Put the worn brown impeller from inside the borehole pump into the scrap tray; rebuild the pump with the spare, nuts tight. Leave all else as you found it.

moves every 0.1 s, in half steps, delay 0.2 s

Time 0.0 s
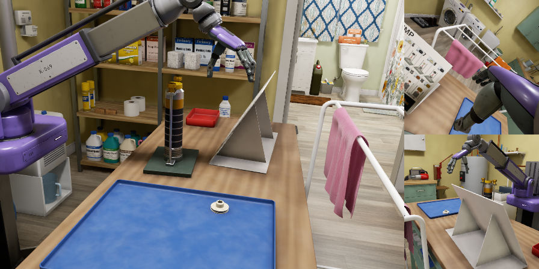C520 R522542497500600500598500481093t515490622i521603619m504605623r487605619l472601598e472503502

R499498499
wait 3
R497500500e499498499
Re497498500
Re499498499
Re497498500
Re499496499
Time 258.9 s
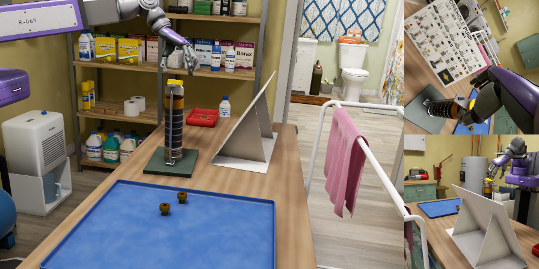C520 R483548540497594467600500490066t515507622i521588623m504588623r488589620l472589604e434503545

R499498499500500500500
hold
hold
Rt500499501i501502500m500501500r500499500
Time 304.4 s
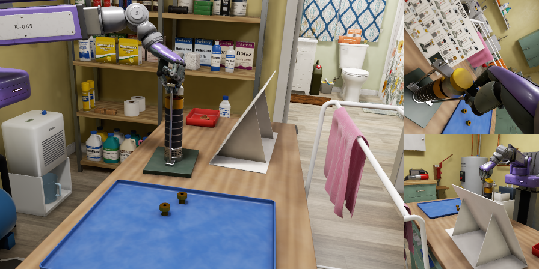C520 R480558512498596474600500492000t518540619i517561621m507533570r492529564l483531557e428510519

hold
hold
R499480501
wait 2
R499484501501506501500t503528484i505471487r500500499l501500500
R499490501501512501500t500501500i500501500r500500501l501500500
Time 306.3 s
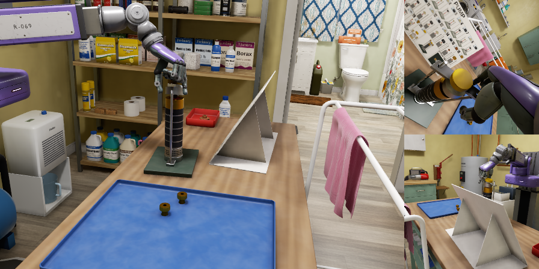C520 R480557512497597476599500489038t515511622i515592622m507535582r492530574l483531565e429510518

R497470477510496498500i500499500m500501502r500501502l499501505
R494476472521494498500i500498500
R492480468528494499500i500498500r500500501
R494482466531492499500i500498501
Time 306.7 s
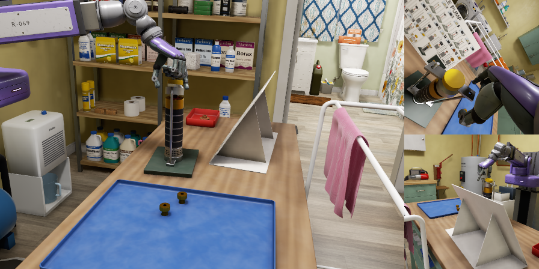C520 R480552509498599483600500492042t515507621i515593621m506536587r492532577l482532569e428506512

R495484468534494496500i500498501
R495486473537496496500i500497501
R497490477538496498500
R500492480540496499500i500498500
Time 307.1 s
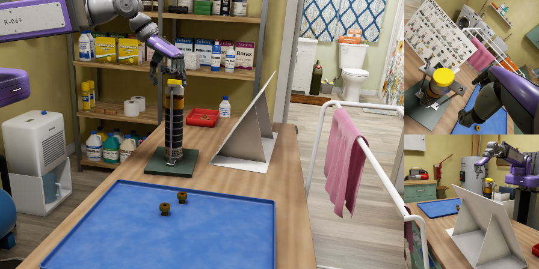C520 R479550504500600506600500496041t515507621i515590622m506536587r492532578l482532570e426504498

R501494479541498501500
R500496480542498499500
R500496480541498498500
R500496480540498499500
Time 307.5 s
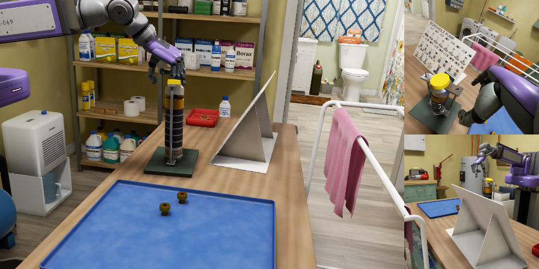C520 R479548502500595530600501498040t515507622i515588622m506536587r492532578l482532570e426505488

R501496482541498501500
R500498483542498499500
R498500484542498499500
R500504486540500499500
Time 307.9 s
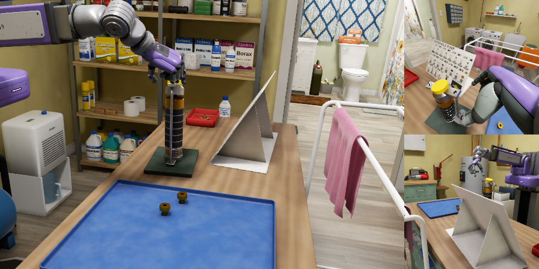C520 R479548499500580560600500500040t515507622i515588622m506536587r492532578l482532570e427512472

R500508492540502499500
R498512496541504498500
R499514499541506498500
R497516500541506498500
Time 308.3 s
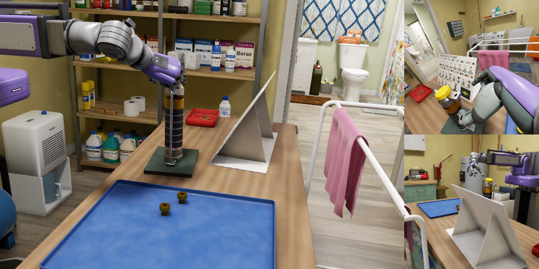C520 R480548498501560580600499499040t515507622i515588622m506536587r492532578l482532570e427521464

R497518500540506499500
R497518500540506499500
R499516501541506498500
R499516501540506496500
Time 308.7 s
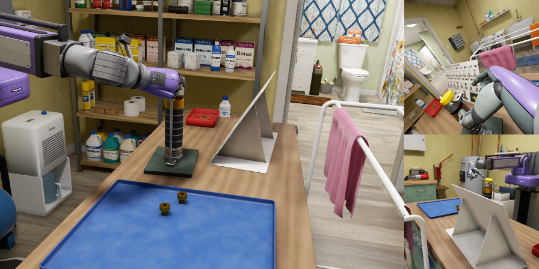C520 R480551499505536593600499495040t515507622i515588622m506536587r492532578l482532570e426534461

R499516501538506498500
R497516503535506498500
R497512503528504499500
R497508500520502500500
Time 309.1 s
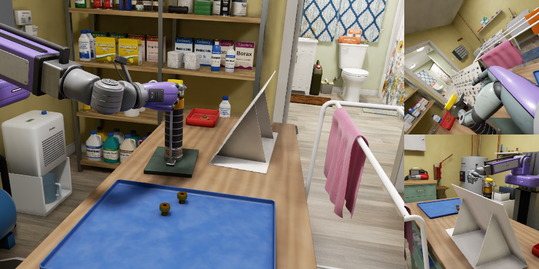C520 R480554500510509599600499490040t515507622i515588622m506536587r492532578l482532570e424547461

hold
R499500499503502500500
hold
hold
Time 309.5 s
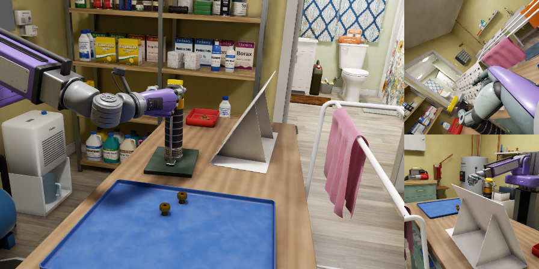C520 R480555500511500599599500489040t515507622i515588622m506536587r492532578l482532570e424551462

hold
hold
R499498501
hold
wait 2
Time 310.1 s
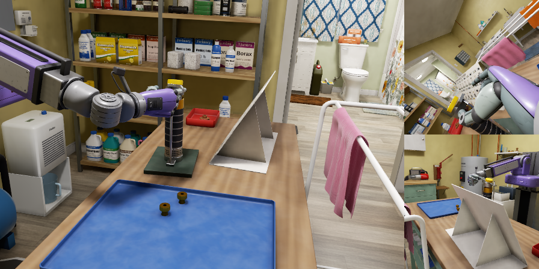C520 R480555500512500599599500488040t515507622i515588622m506536587r492532578l482532570e424551462

Ri500501500m500500501
Rt500496501i501505500m499505509r499501503l500500502
Rt500490501i503510498m498520527r498512526l499504513
Rt500485500i505513497m498550534r494540542l495524531
Rt500487500i504511498m499560526r498563536l491554531
Ri503506498m500542511r498557518l491561515
Rm500525501r499535502l495543500
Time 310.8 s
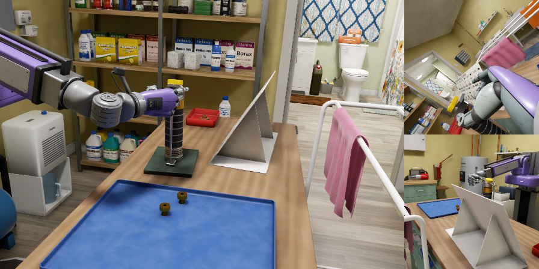C520 R480555500512500599599500488073t515496622i519600620m504568619r490554613l479544594e424551462

Rr500515497l500518495
Rr500508497l500508496
R500500506t500503499i500497501m500496499r500501498l500499501
R502500518t500507500i500494502m500491500r500496499l500495502
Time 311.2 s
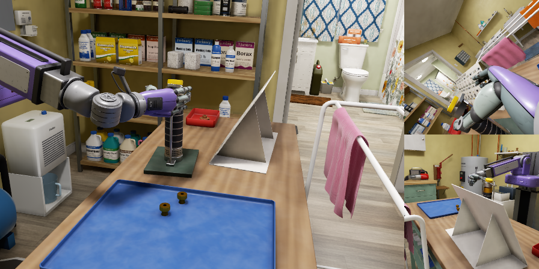C520 R480555500512500599599500488093t515490622i521603619m504603623r487602621l472597601e424551462

R503500528t500510500i500491503m500489500r500491499l500491504
R505498532t500511500i500490503m500490500r500490499l500492503
R505498530t500511500i500489502m500496500r500489500
R502498524t500504500i500495501m500496500r500495500l500499500
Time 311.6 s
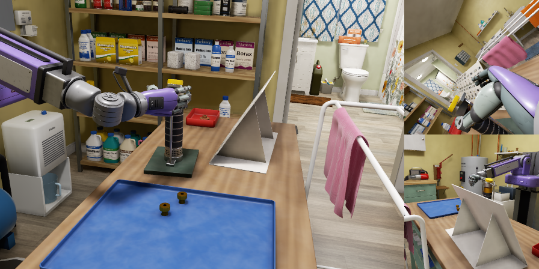C520 R480555504511500599599500489082t515498622i521596621m504594623r487597620l472592603e424551466

R500500520t500503500i500496501m500496500r500495500
R500500517t499502500r500498500
R499498513l500503499
Rt500503500i500497500l500501500
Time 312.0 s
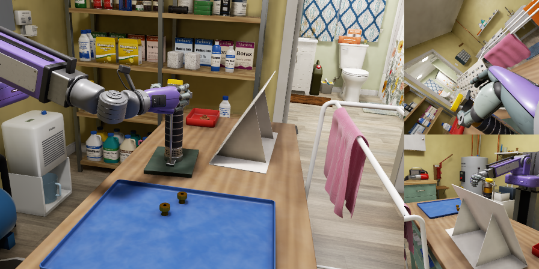C520 R481555509512500599599500488068t516506622i521588623m504588623r488589619l472589604e425551470

Rt501514499i500491500m500495499l500499501
Rt500500499i500501500m500500499l500503499
Rt500498500i500503500m500501500l500498501
Rt500501500m500493500r500493500
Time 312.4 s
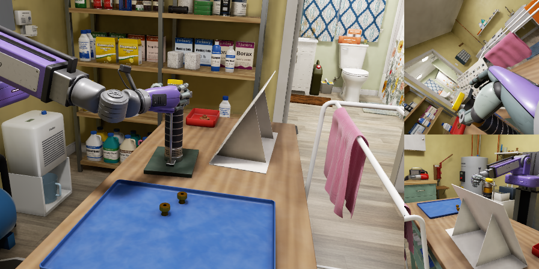C520 R481555510512500599599500488055t516514622i521582623m504585623r488588619l472590604e425551470

Rt503520501m500485502r500480500
Rt505538496m500481499r499480500
Rt505538493m500477494r500474494
Rt505533489m501476490r501475491
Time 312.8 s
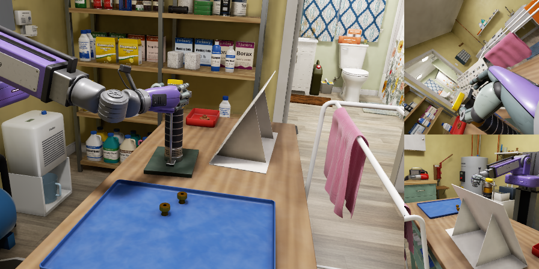C520 R481555510512500599599500488045t517521623i521587623m504576624r487576620l472588605e425551470

R504500498t506543481m501478490r502477490
Rt507549474m501482491r503480490
Rt506549474m500481489r504480488
Rt505550473
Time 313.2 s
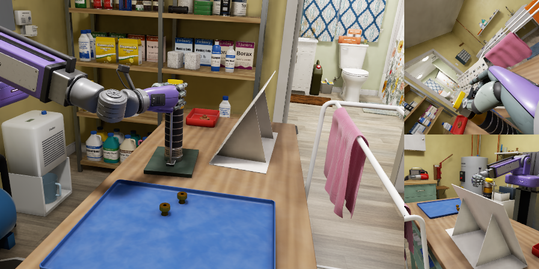C520 R480555511511500599599500489023t518533624i521587623m505555618r486556615l471588605e425551470

Rt505550471m501483489
R506500497500502503500
hold
hold
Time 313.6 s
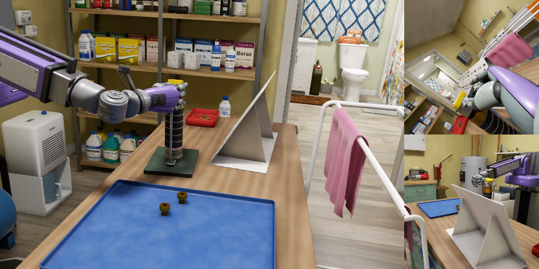C520 R480555511510500599599498490022t518534625i521587623m505554618r487555615l471588605e425552470

hold
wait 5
R506500497500504514500m501484490
R506500497502504521500
hold
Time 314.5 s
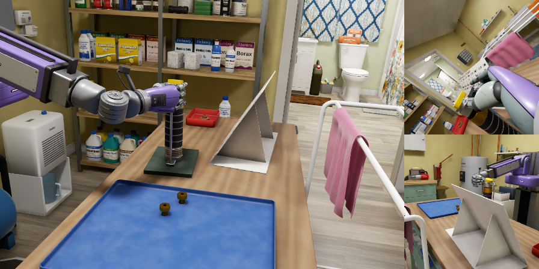C520 R480555511510500600600499490022t518534625i521587623m504554618r487555615l471588605e425551470

R504502496m501485490
Rt508551471
hold
Rt508550470
hold
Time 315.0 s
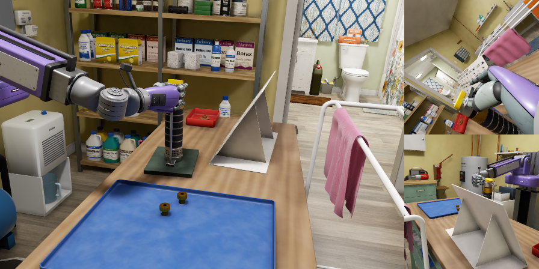C520 R480555511510499600599505490022t516533626i521587623m505554619r486556616l471588605e425550470

R504502496499504507500
hold
Rt508551470
hold
R503502497500504508500
R503502497500504517500
R503502497500504520500r504479487
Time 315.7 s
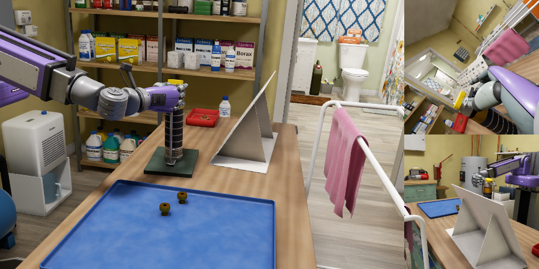C520 R480555511510500600599506490022t516533626i521587623m505554619r486557616l471588605e425550470

Rm501486490
Rt509550470
R504500493499504507500l501500500
hold
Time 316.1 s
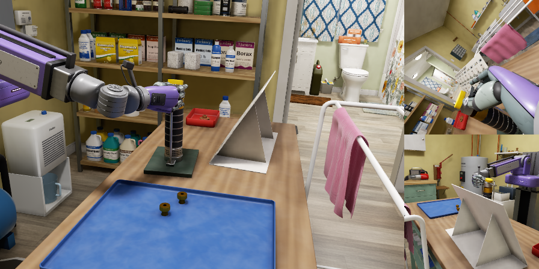C520 R480555511510499600599513490022t516534626i521587623m504554618r487557616l471588605e424549471

Rt510550470
R504502493
R504502493499504507500m502487491
R504502493500504514500
R504502493500504520500t511550470
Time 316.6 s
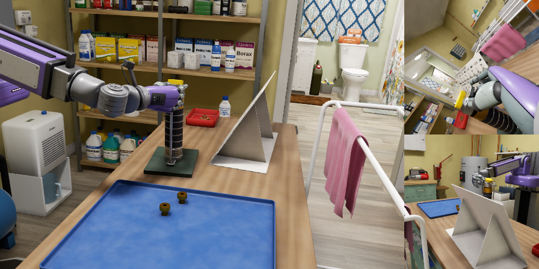C520 R480555511509499600599514491021t515534626i521587623m503554618r487557616l471588605e425548471

R504500493499504518500
hold
Rm500488492
Rt513550470
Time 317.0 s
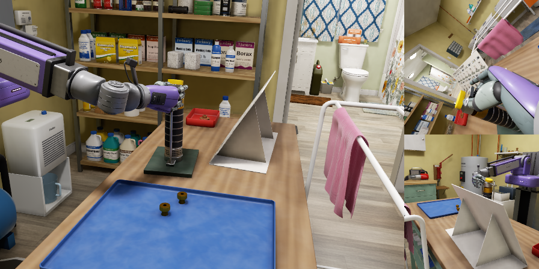C520 R480555512509499600597521491022t514534626i521587623m505554618r487559617l471588605e425547471

Rm500488492
hold
Rt513550470
R503502494499506510500
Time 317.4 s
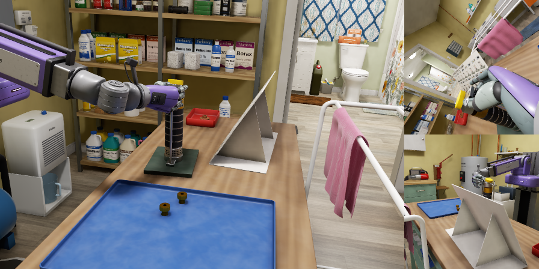C520 R480555512509499600597521491022t515534626i521587623m504554618r487559617l471588605e425547471

R503502494499506518500t514550470m501489492
R503502494499504521500
Rm501489493r503476486
hold
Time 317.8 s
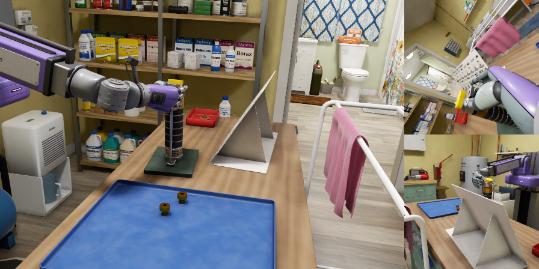C520 R480555512509500600596527491021t515534626i521587623m506553617r487560617l471588605e425545471

R503502491499506507500
Rt515550470m504489493
hold
hold
Rt505516494m499506500r501507498
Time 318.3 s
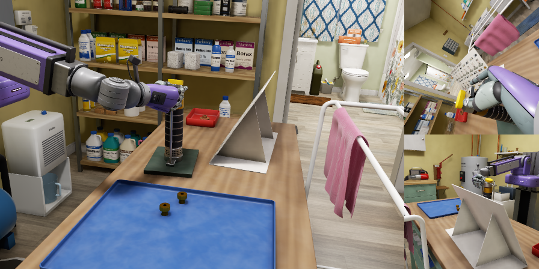C520 R480555512509500600596528491022t515534626i521587623m502554618r488559617l472588605e425545471

Rt501486497m498512498r502511498
Rt502483495r503511497
Rt502486495m497511497r504510496
R500498497500502503500t501490498m497516502r501509500
Rt499494501m500511506r499504504
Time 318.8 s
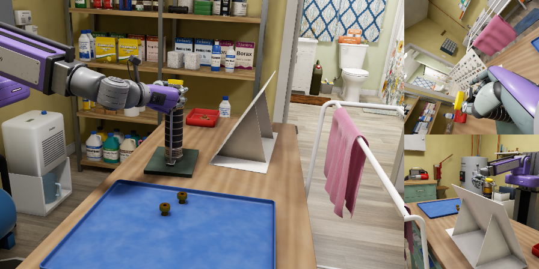C520 R481555511511500599595530489041t517520621i521587623m501565615r489572614l472588605e425544471

Rt500501502m502504505r499497504
Rt500505501m503500504r500496504
Rm502499502r500498502
Rt500504500
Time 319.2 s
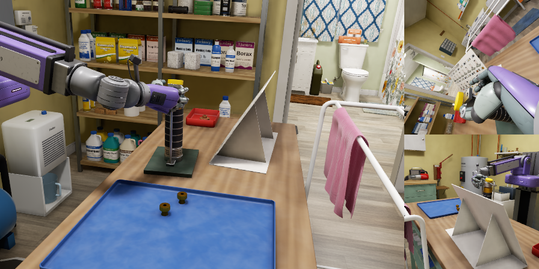C520 R481555511511500599595531489047t516518622i521587623m502574621r488574618l472588605e424544471

Rt500502500m501500501
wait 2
R499498499501496496500
R497500497503492491500
R498500496505490489500
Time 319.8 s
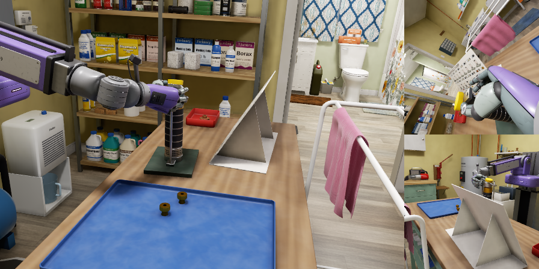C520 R481555511511500599594531489044t517522622i521587623m504574623r488574619l472588605e424544471

R500500494505490486500
R500500494505490486500
R497500494504488487500
R497500494504488487500
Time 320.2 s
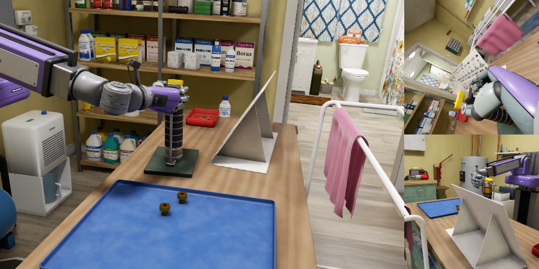C520 R481555510504497600597523497044t517522622i521587623m504574623r488574619l472588605e428548468

R498500493505490486500
R500500494505490486500
R498500496505488486500
R498500496507488487500
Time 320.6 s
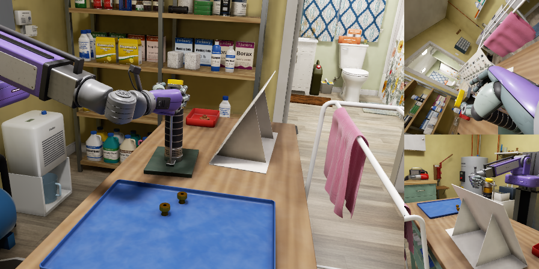C520 R480555509496493600599513505044t517522622i521587623m504574623r488574619l472588605e432552465

R498500493507490487500
R498500493505490489500
R498500496504492490500
R499498499
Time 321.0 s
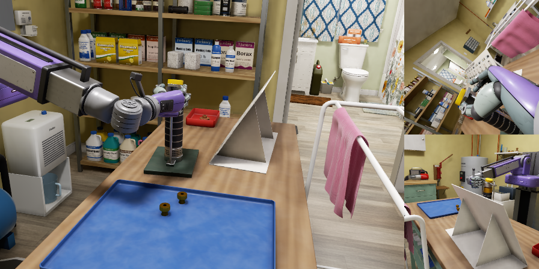C520 R480556508488490599599504513044t517522622i521587623m504574623r488574619l472588605e436556463

R497498500500498497500
R497498500
hold
hold
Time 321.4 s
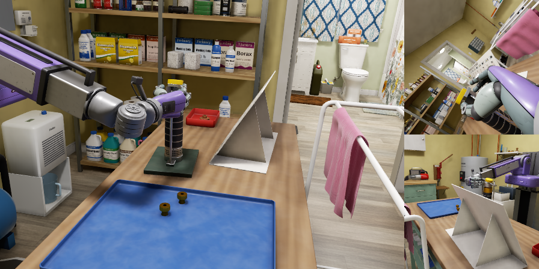C520 R480556508484490598599500516044t517522622i521587623m504574623r488574619l472588605e437557462

hold
R499498501
hold
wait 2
Rt501510500m500486501r500486500
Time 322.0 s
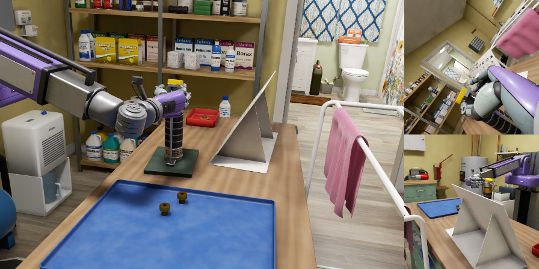C520 R480556509484490598599500516044t517522622i521587623m504574623r488574619l472588605e437557463

Rt504529495m501479494r500477494
Rt507545480m501476489r501476491
Rt507540478m501477487r502477488
Rt509549458m501478486r503478487
Rt508548455m501478486r502478487
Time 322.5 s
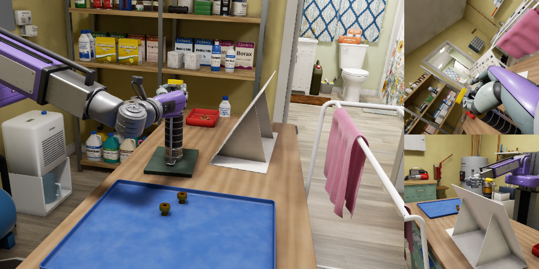C520 R480556509484490598599500516022t519536622i521587623m505559620r487559616l472588605e437557463

Rt508547454m501478485
Rt508546455
Rr504477486
Rr504478487
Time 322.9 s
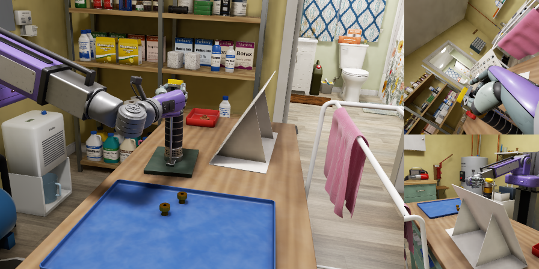C520 R479556510484490598599498516019t519539620i521587623m504559620r486559616l472588605e437557464

Rr504478487
hold
hold
R505496486
R504494487
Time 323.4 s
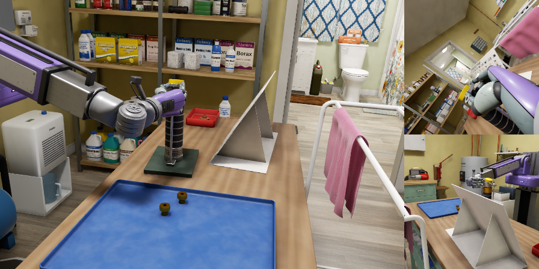C520 R479555511483489598598497517014t520544617i521587623m504558619r487559616l471588605e437558464

R504494487
hold
R507496484
hold
hold
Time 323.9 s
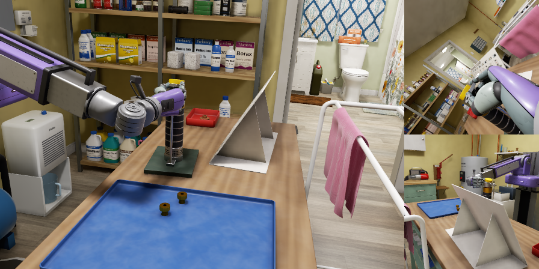C520 R478555511483489598598498517012t519545615i521587623m504558619r487559616l471588605e437557464

Rt507535464m501487490r502486491
Rt503513485m500512498r500511498
Rt502504489r502511498
Rt499492494m495511497r505511497
Rt498488499m494511496r505512497
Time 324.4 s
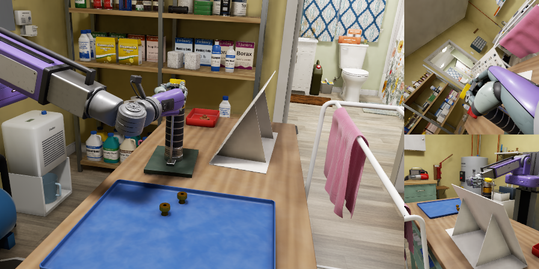C520 R478555511483489598599498517017t520544612i521587623m505566617r487566615l471588605e437557464

Rt498488503m497511499r500509500
Rt497486509m501505502r497504502
Rt498488508m502499503r497499503
Rm502495505r499497504
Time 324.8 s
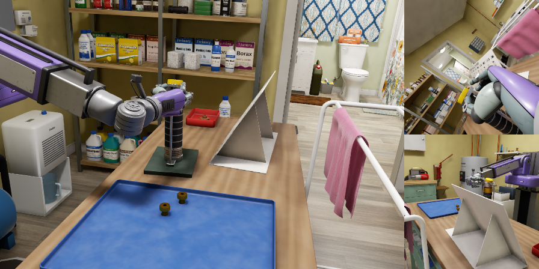C520 R480555509484490598599500516040t518527615i521587623m502578616r488577613l472588605e437556463

Rm501495504r500497504
Rm501498504
Rr500498502
Rm500500502r500499501
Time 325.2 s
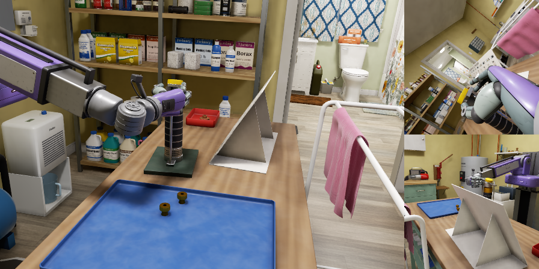C520 R479555509484490598599500516044t516521620i521587623m504573621r487574618l472588605e437556463

R499500499
R499506499
R499508499
hold
hold
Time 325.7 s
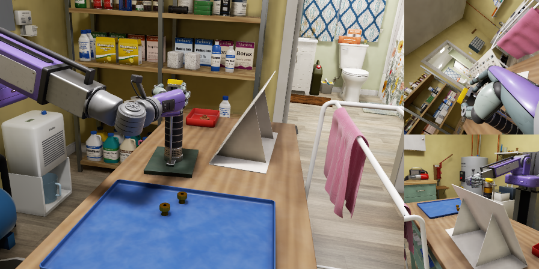C520 R480556509484490598599500516044t516520620i521587623m504573623r487573619l472588605e437557463

hold
Ri500493500m500507500r500507500
hold
Ri500492500r500506500
Ri500495500
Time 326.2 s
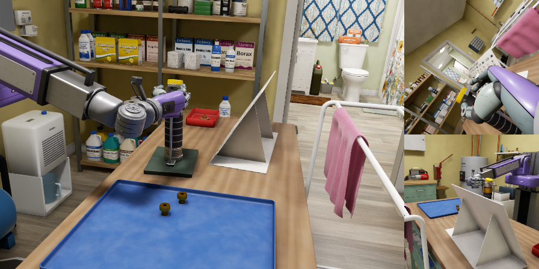C520 R480556509484490598599500516044t516520620i521583623m504576623r487576619l472588605e437557463

hold
hold
hold
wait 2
R493498499
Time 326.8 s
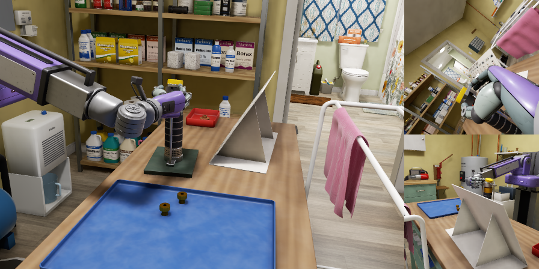C520 R480556509484490598599500516043t517520620i521577623m504580623r487580619l472588605e437557463

R489498500
hold
hold
Ri500498499
Ri500497499
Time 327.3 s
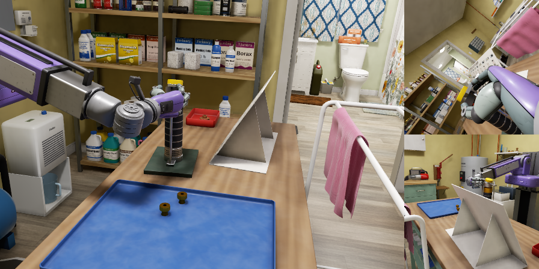C520 R478556509484490598599500516043t517520620i521578623m504580623r487580619l472588605e436557463

Ri500496498
R496498499i500495499
Ri500495500
R494498500i500495501
Ri500492501
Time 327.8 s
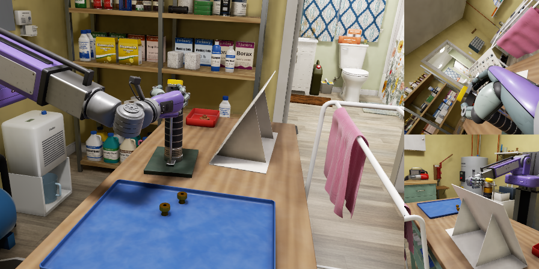C520 R478556509484490598599500516043t517520620i521577622m504580623r487580619l472588605e436557463

Ri500491500
Ri500491500
Ri499491500
R494498500i499491499
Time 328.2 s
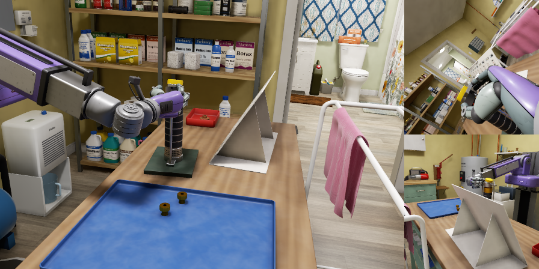C520 R478556509485490598599500515043t517520620i521576623m504580623r487580619l472588605e436557463

Ri499493499
R493498502i499504499
Ri499506499
Ri500505498
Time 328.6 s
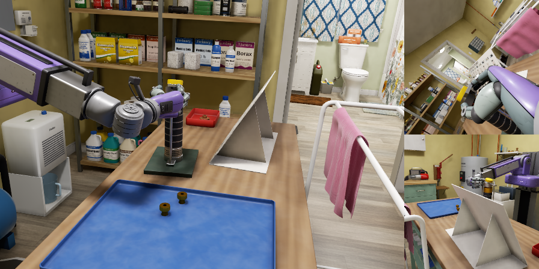C520 R478556509485490598599500515043t517520620i521577623m504580623r487580619l472588605e435557463

Ri501500498
Ri501496500
Ri500495501
R496498499i500494502
